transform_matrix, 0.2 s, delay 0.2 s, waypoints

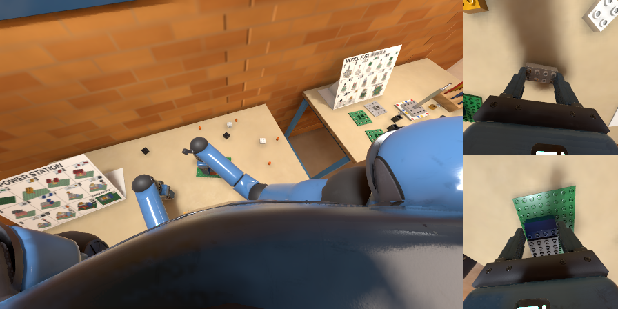R 424 51 797, 0 0 -100, 96 -27 0, 67. L 318 285 772, 0 0 -100, 18 98 0, 57. Base. Camera 91 -13 1582, 42 -9 -90, -22 -98 0
right matrix: 0.272 0.962 0.000 0.424 0.962 -0.272 0.000 0.051 0.000 0.001 -1.000 0.797; gripper: 0.067
left matrix: -0.984 0.180 -0.001 0.318 0.180 0.984 -0.001 0.285 0.001 -0.001 -1.000 0.772; gripper: 0.057
base: 0.000 0.000 0.000

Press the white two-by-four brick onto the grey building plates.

right matrix: 0.271 0.963 0.000 0.426 0.963 -0.271 -0.003 0.046 -0.003 0.001 -1.000 0.814; gripper: 0.047
left matrix: -0.986 0.167 -0.002 0.317 0.167 0.986 -0.004 0.285 0.001 -0.004 -1.000 0.777; gripper: 0.047
base: 0.000 0.000 0.001
